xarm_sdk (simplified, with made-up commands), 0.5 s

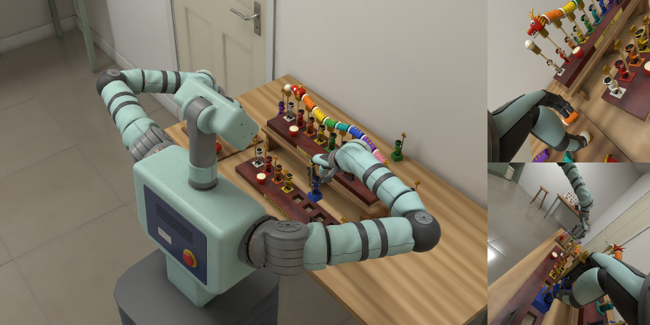R 410 -21 199, -4 12 -99, 22 97 10, 14, tips 12 26 104, 20 53 105, 6 53 104. L 462 397 141, -3 1 -100, -95 32 3, 42, tips 12 -12 105, 20 -67 105, 6 -67 106. Base. Camera -579 -791 1381, 50 55 -67, 73 -69 -2
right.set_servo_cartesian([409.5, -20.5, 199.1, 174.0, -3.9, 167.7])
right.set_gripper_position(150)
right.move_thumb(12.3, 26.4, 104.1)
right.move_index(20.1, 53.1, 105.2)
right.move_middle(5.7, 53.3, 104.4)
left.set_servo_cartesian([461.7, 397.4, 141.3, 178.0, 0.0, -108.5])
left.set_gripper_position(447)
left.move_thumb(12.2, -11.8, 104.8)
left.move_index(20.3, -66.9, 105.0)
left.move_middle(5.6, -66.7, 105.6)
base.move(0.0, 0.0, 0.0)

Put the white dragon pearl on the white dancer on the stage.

right.set_servo_cartesian([410.5, -20.5, 198.8, 174.1, -3.9, 167.7])
right.set_gripper_position(6)
right.move_thumb(12.6, 32.3, 102.7)
right.move_index(19.5, 49.9, 105.1)
right.move_middle(5.7, 49.9, 103.1)
left.set_servo_cartesian([462.7, 397.4, 140.8, 177.9, 0.0, -108.5])
left.set_gripper_position(445)
left.move_index(20.2, -66.6, 105.0)
base.move(16.2, -75.1, 7.5)
